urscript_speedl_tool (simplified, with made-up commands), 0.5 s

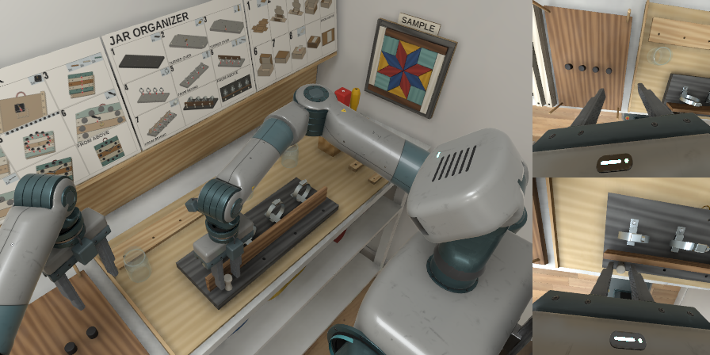R -92 806 520, -1 100 -1, 71 2 70, 36. L -346 702 433, 0 100 0, 51 0 86, 77. Base. Camera 887, 0 68 73, 100 0 0

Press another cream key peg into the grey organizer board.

right: speedl(in_tool([0.012, 0.139, -0.093, 0.00, 0.00, 0.00]), a=5)
right: rq_move(183)
left: speedl(in_tool([0.000, 0.000, 0.000, 0.00, 0.00, 0.00]), a=5)
left: rq_move(102)
set_base([0.000, 0.000, 0.000])
